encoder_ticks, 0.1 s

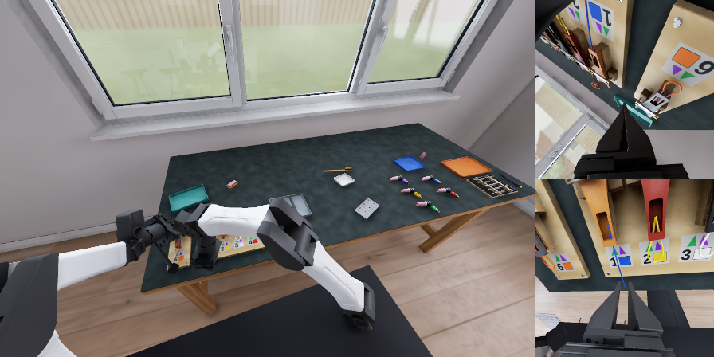R joints 51 47 68 61 77 -109, 371 84 47, -13 20 -97, -34 -93 -15, 14. L joints 6 17 129 -15 69 36, 481 172 74, 67 -43 -60, -8 77 -64, 0. Camera 32 -25 710, 69 -22 -69, -30 -95 0
2631,2579,2819,2741,2922,809,14,2113,2238,3513,1877,2829,2454,0

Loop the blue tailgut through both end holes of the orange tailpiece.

2636,2597,2808,2738,2922,810,14,2113,2238,3513,1877,2829,2454,0
